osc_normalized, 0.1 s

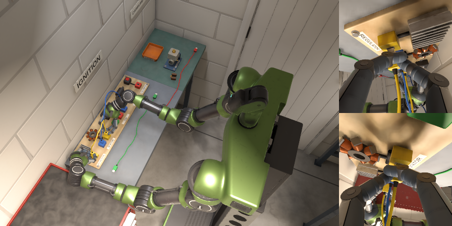R 688 -69 62, -2 68 -73, -93 -28 -24, 0, tips 0 -12 144, 12 -9 139, -12 15 146. L 692 94 72, -5 -67 -74, 92 -33 24, 0, tips 0 11 144, 12 8 140, -12 -16 145. Base. Camera 105 655 1631, 17 -52 -84, -92 -39 6

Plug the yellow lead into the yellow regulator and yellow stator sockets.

[-0.001, 0.003, 0.001, 0.000, 0.000, 0.000, 1.00, 0.000, 0.000, 0.000, 0.000, 0.000, 0.000, 0.000, 0.000, 0.000, 0.000, 0.000, -0.014, 0.000, 0.000, 0.000, 1.00, 0.000, 0.000, 0.000, 0.000, 0.000, 0.000, 0.000, 0.000, 0.000, 0.000, 0.000, 0.000]
